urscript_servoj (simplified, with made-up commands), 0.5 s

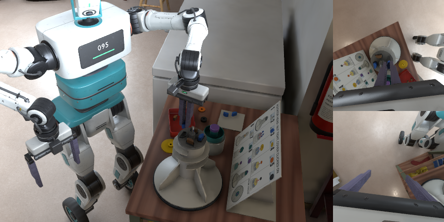R joints -16 121 9 122 112 -67 34, 357 -363 978, 0 0 -100, 0 100 0, 128. L joints 108 12 -98 68 -72 93 -18, 530 53 1048, -1 0 -100, -96 -29 0, 11. Torso joints 369. Base. Camera 1111 -635 1881, -53 54 -66, 70 71 2
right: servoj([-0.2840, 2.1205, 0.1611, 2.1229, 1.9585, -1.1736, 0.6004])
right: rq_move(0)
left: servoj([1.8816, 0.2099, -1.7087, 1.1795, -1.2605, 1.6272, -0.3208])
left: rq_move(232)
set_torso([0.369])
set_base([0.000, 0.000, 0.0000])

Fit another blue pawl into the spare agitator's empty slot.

right: servoj([-0.2838, 2.1193, 0.1612, 2.1221, 1.9595, -1.1739, 0.5990])
left: servoj([1.8637, 0.2000, -1.7146, 1.1746, -1.2776, 1.6054, -0.3329])
left: rq_move(255)
set_base([0.000, 0.000, -0.0002])
